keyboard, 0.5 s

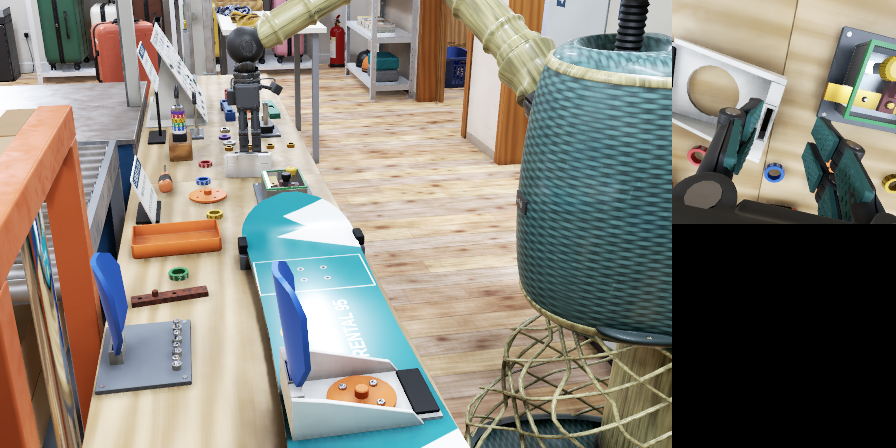R -207 503 1687, 1 100 -1, 11 -1 -99, 54. Base. Camera 600, 0 39 92, 100 0 0

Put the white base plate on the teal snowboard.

> a5 f5 w12 e3
